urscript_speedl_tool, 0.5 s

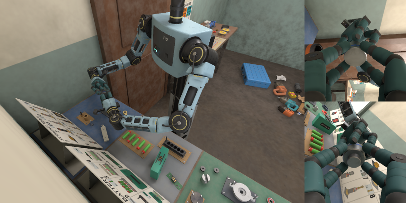R -279 593 695, 48 0 -88, -57 -76 -32, 22, tips 19 -20 130, 19 19 130, -19 18 130, -19 -20 130. L -264 594 670, -49 0 87, 7 -100 4, 13, tips 19 14 131, 19 -15 131, -19 -16 131, -19 16 131. Base. Camera 1675, 1 69 72, 100 -2 0

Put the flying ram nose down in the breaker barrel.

speedl(in_tool([0.017, -0.054, -0.109, 0.30, -0.21, -0.35]), a=5) # right
rq_move(188) # right
set_thumb([0.000, -0.006, 0.002]) # right
set_index([0.000, 0.008, 0.002]) # right
set_middle([0.000, 0.010, 0.002]) # right
set_ring([0.000, -0.007, 0.002]) # right
speedl(in_tool([-0.012, -0.012, 0.003, 0.60, -0.09, 0.21]), a=5) # left
rq_move(255) # left
set_thumb([0.000, 0.000, 0.000]) # left
set_index([0.000, 0.000, 0.000]) # left
set_middle([0.000, 0.000, 0.000]) # left
set_ring([0.000, 0.000, 0.000]) # left
set_base([0.000, 0.000, 0.000])
